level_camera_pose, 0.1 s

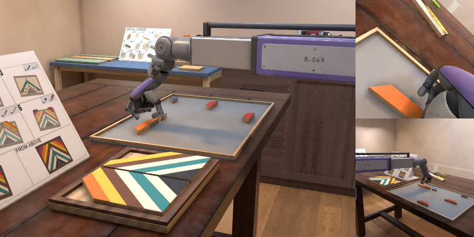R -92 357 1268, 19 98 -7, -91 20 35, 22, tips 16 19 106, 16 77 105, 7 37 87, -8 31 78, -18 33 70. Base. Camera 392, 0 27 96, 100 -1 0
R477589567519598493409520535022t500500500i500500500m500500500r500500500l500500500 B500500500

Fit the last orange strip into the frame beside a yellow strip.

R477590567519598493409520535019t500503499i500497500r500500499l500500501
